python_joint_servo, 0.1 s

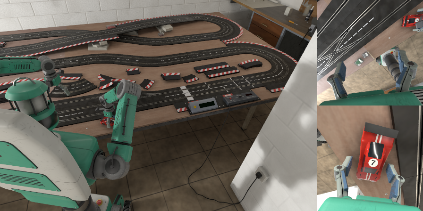R joints 121 1 37 91 133 47 -27, 513 -75 11, -1 -1 -100, 99 -12 0, 84. L joints 152 23 36 101 -36 -71 40, 471 221 268, 0 0 -100, 0 -100 0, 116. Torso joints 218. Base. Camera -414 -524 1080, 73 9 -68, 14 -99 2
right.servo_j([2.104, 0.023, 0.651, 1.584, 2.323, 0.821, -0.463])
right.gripper.move(0.084)
left.servo_j([2.654, 0.402, 0.629, 1.756, -0.628, -1.241, 0.693])
left.gripper.move(0.116)
torso.move(0.218)
base.move(0.000, 0.000, 0.000)

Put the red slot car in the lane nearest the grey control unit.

right.gripper.move(0.052)
